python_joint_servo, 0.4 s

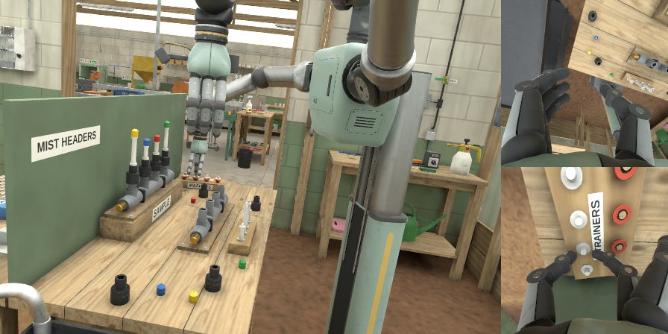R joints 91 67 -123 76 -57 9 19, 482 -554 62, 1 3 -100, 14 99 3, 23, tips 0 -21 145, 23 102 129, 0 19 147, -23 102 129. L joints 148 51 -143 101 -82 32 -143, 494 398 397, -1 0 -100, 0 -100 0, 47, tips 0 33 144, 23 -31 147, 0 -31 147, -23 -31 147. Torso joints 815. Base. Camera 512 1092 483, -16 -96 -22, -98 14 12
right.servo_j([1.585, 1.176, -2.148, 1.330, -1.001, 0.160, 0.333])
right.gripper.move(0.023)
right.move_thumb(0.000, -0.021, 0.145)
right.move_index(0.023, 0.102, 0.129)
right.move_middle(0.000, 0.019, 0.147)
right.move_ring(-0.023, 0.102, 0.129)
left.servo_j([2.584, 0.883, -2.489, 1.767, -1.426, 0.553, -2.503])
left.gripper.move(0.047)
left.move_thumb(0.000, 0.033, 0.144)
left.move_index(0.023, -0.031, 0.147)
left.move_middle(0.000, -0.031, 0.147)
left.move_ring(-0.023, -0.031, 0.147)
torso.move(0.815)
base.move(0.000, 0.000, 0.000)

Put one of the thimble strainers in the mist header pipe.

right.servo_j([1.549, 1.162, -2.147, 1.311, -0.964, 0.160, 0.336])
right.move_index(0.023, 0.103, 0.130)
right.move_middle(0.000, 0.020, 0.146)
right.move_ring(-0.023, 0.103, 0.130)
left.servo_j([2.583, 0.882, -2.489, 1.767, -1.426, 0.553, -2.503])
left.move_thumb(0.000, 0.033, 0.145)
left.move_index(0.023, -0.032, 0.146)
left.move_middle(0.000, -0.032, 0.146)
left.move_ring(-0.023, -0.032, 0.146)
